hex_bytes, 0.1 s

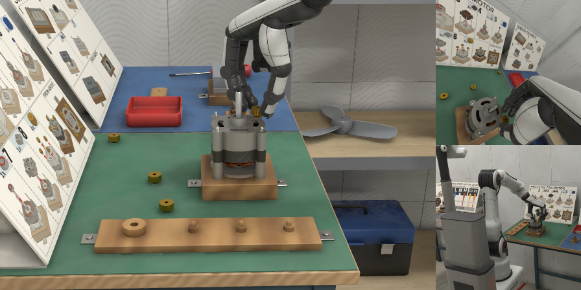R 63 323 936, 0 100 0, -69 0 72, 21, tips 21 45 176, 33 87 177, 9 88 177, -14 57 91, -30 56 82. Camera 450, 0 39 92, 100 0 0

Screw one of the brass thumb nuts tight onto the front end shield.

7FF7FE7FA7F77FE68CF968008008008008008008008008008018037E880680B7DE
